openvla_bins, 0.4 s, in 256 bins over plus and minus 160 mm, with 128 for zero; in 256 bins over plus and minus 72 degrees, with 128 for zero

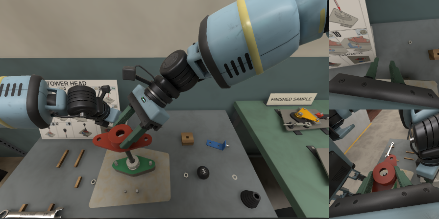R -108 62 315, -69 71 15, -50 -61 61, 57. L -198 50 540, 15 34 93, 94 24 -24, 31. Base. Head 0 46. Camera 1336, 0 -70 -72

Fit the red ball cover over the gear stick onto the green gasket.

127 142 143 128 128 128 106 128 128 128 128 128 128 72 128 128 128 128 128
